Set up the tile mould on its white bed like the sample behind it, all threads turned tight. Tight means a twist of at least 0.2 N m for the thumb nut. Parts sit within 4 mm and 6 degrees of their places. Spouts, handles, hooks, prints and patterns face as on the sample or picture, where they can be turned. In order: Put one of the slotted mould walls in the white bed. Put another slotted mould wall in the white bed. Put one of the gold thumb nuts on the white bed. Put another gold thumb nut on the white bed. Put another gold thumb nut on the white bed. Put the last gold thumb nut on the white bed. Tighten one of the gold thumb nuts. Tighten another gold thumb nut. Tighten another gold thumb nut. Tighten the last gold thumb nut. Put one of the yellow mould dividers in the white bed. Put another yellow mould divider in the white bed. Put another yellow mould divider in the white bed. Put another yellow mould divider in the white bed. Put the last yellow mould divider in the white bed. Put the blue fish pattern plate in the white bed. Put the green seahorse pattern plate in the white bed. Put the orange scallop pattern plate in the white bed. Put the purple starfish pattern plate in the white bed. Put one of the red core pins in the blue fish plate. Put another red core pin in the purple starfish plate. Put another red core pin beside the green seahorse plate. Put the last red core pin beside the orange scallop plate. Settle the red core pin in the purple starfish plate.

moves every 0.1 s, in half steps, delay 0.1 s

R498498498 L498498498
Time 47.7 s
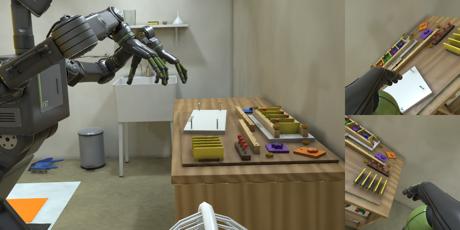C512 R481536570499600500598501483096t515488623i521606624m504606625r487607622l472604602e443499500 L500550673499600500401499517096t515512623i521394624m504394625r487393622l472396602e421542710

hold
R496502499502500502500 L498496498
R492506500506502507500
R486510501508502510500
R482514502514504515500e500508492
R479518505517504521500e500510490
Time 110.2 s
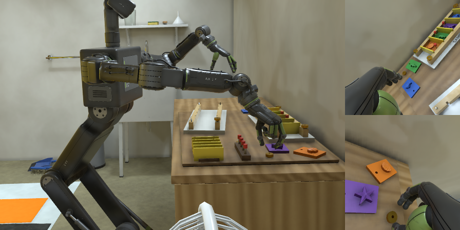C512 R582593577500600500586500450035t515522625i524572625m506572626r490540566l478539559e485533580 L566550764499600500404499528096t515512623i521394624m504394625r487393622l472396602e492541810

hold
R498498498502500500500
hold
R498500498
R498512498
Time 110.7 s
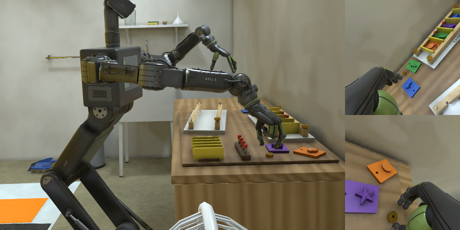C512 R582593577500600501586500450035t515522625i524572625m506572626r490540566l478539559e485533580 L566550764499600500404499528096t515512623i521394624m504394625r487393622l472396602e492541810

R498524498
R498528498
R498526498
R498520498
R498516498t500506500i500495500m500494500
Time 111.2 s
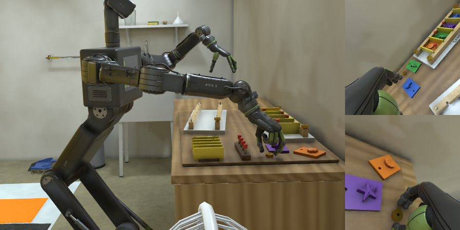C512 R582599577500600501586501450035t515522625i524572625m506572626r490540566l478539559e486536581 L566550764499600500404499528096t515512623i521394624m504394625r487393622l472396602e492541810

R498510498
R496504499t500506500i500495500m500494500
Rt500505500i500495500m500494500
Rt500505500i500495500m500494500
R498498498t500500499i500495500m500499500
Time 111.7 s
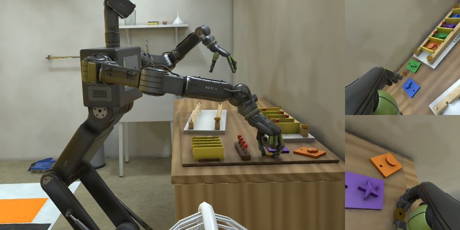C512 R582602577500600501586500450022t515528625i524565625m506564626r490540566l478539559e486538581 L566550764499600500404499528096t515512623i521394624m504394625r487393622l472396602e492541810

Rt501504499i500499500m500498499
Rt501510497i499498499m500496498r500501498l501501499
R498496498t501514496i499497498m500495497r500500497l501501497
R498484498t501510497m500496498
R498472498t501510498i499495499m500495498r500500497l501500497
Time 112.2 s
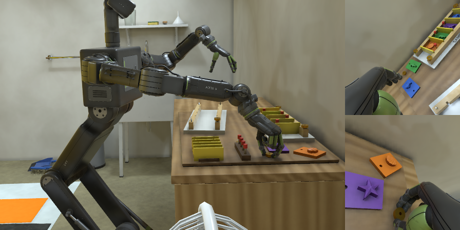C512 R582601577500600501586501450019t515530624i524565625m506564625r490540564l479540557e486538581 L566550764499600500404499528096t515512623i521394624m504394625r487393622l472396602e492541810

R498468500i499494499m500494498r500500497l500500498
R496472499l500500498e502480500
R498482498r500500497l500500498e498488500
R498492498t501511497l500501498e500496502
Rr500501497l500501498
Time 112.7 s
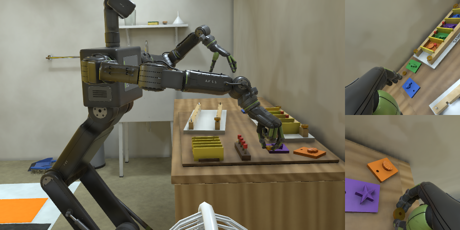C512 R582595577500600501586500450019t515530625i524564625m507563625r491540560l479540554e485534580 L566550764499600500404499528096t515512623i521394624m504394625r487393622l472396602e492541810

Rl500501498
R498496500500498500500t501512497
R496484501m499494498r499501499l500501499
R495466503i499494498r499501499l500501499
R487446513502496500500
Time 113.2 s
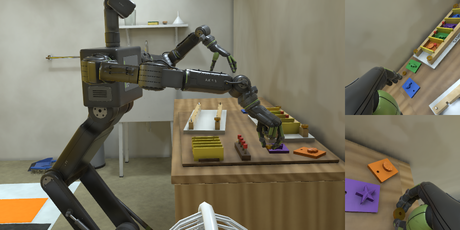C512 R582593577500600501587501450019t515530624i524565625m506563625r490541557l478541551e485533580 L566550764499600500404499528096t515512623i521394624m504394625r487393622l472396602e492541810

R476434530502494500500t501512496r500501499
R458446552500492498500t501513496
R444470572500490498500m500494498r500501499
R440488581502490500500i499493498e475484479
R439494583502490500500e480482486
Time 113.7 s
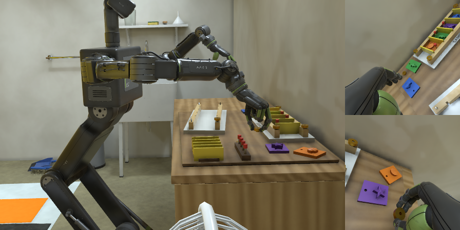C512 R573581591501600501590499457019t515530624i524565625m506563625r490543556l478542551e479527574 L566550764499600500404499528096t515512623i521394624m504394625r487393622l472396602e492541810

R439500583502490500500
R437500586502490502500
R439498585502490502500
R439500583502490500500
R439500583502488500500
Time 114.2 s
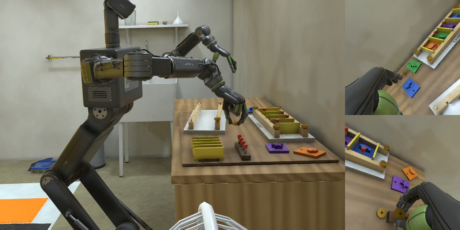C512 R557581614502600502594499465019t515530624i524565625m506563626r490543556l478542551e475524571 L566550764499600500404499528096t515512623i521394624m504394625r487393622l472396602e493542810

R437498584502488500500e513492511
R437498586500490500500e520488518
R439498583500490500500e526490523
R439500583502490502500
R439498583502490500500
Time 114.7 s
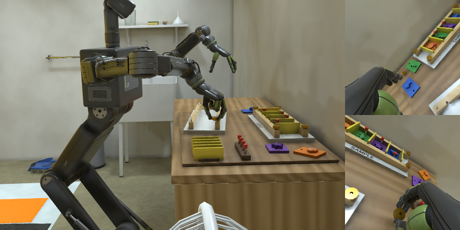C512 R540581638502600503597499475019t515530624i524565625m506563626r490543556l478542551e478523574 L566550764499600500404499528096t515512623i521394624m504394625r487393622l472396602e492542810

R439500583502490500500
R439498583502490500500e541492544
R442500579500490500500
R448502569500492500500
R460506552
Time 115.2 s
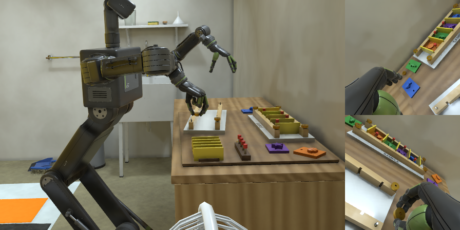C512 R525581660502600504599498484019t515530624i524565625m506563626r490543556l478542551e489522585 L566550764499600500404499528096t515512623i521394624m504394625r487393622l472396602e493542810

R473510533502498502500t500512496
R487506515
hold
R498498498500498500500
hold
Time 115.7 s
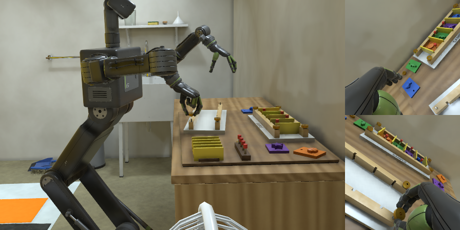C512 R520583667502600505599499485019t514530624i524564625m506563626r490543556l478542551e494523592 L566550764499600500404499528096t515512623i521394624m504394625r487393622l472396602e493542810

hold
R496506501495502497500
R496514501492502494500
R496514501
R496510501498500498500
